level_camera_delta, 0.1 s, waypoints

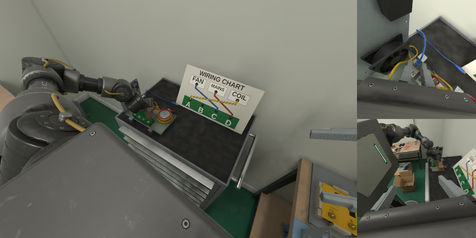R 254 244 102, -84 42 34, 37 -3 93, 110. L -189 595 604, -2 70 71, 100 0 3, 21. Base. Head 39 51. Camera 653, 0 78 63, 100 0 0

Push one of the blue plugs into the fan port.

R501500499 L501499500499502500501 B500500500 E497496
